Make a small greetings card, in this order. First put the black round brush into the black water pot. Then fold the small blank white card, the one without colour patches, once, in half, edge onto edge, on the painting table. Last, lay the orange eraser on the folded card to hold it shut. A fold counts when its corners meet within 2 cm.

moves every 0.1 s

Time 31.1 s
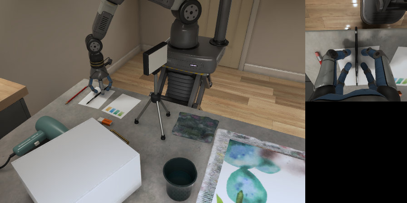C536 R437655481500600500530500405038t500474623i525500623m500526623r475500623e475543495

R501499501
hold
hold
R500499500
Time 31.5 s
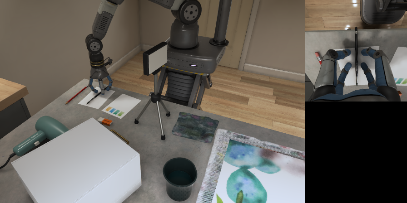C536 R437655481500600500530500405038t500474623i526500623m500526623r474500623e475543495

hold
hold
Rt500508500i492500500m500492500r508500500
R500500501t500512500i488500500m500488500r512500500
R501501501t500512500i488500500m500487500r512500500
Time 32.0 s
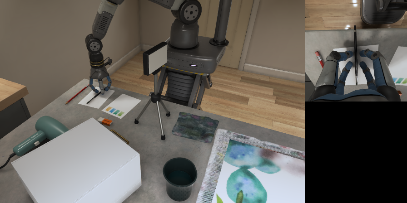C536 R437655481500600500530500405024t500483623i519500624m500520624r480500624e475543495

Rm500491499
Rt500505498i493500497m500492497r508500497
Rt500504499i495500499m500494499r506500499
R500501501i496500498m500496498r504500498
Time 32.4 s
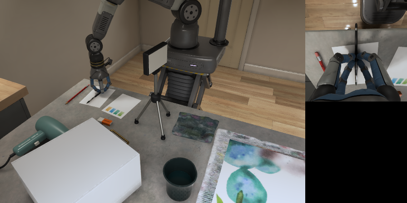C536 R437655481500600500530500405011t500489622i512500623m500513623r487500623e475543495

Rt500505498i492500497m500492497r508500497
Ri492500496m500492496r508500496
hold
R501499501t500504498
